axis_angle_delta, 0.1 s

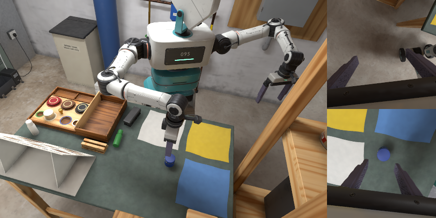R 525 -152 134, -1 0 -100, 90 -44 -1, 70. L 341 452 151, 0 0 -100, 0 -100 0, 128. Base. Camera 996 -343 898, -66 20 -73, 22 97 7

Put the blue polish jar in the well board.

right position: 0.5 0.6 -3.9; rotation: 0.54 -0.84 0.02 0.4
left position: 0.0 0.0 0.0
base: 0.0 0.0 0.0
